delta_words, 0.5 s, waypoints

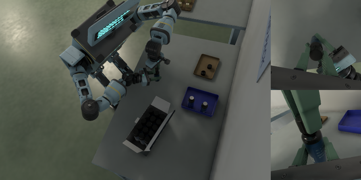R -28 1235 793, 94 26 23, 24 0 -97, 36. L -39 1165 791, 0 100 0, -71 0 -70, 29. Base. Camera 2136, -12 86 49, 99 14 0

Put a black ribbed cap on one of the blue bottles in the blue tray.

R right 0 tipaway 0 close 4 L down 1 cw 46 close 3
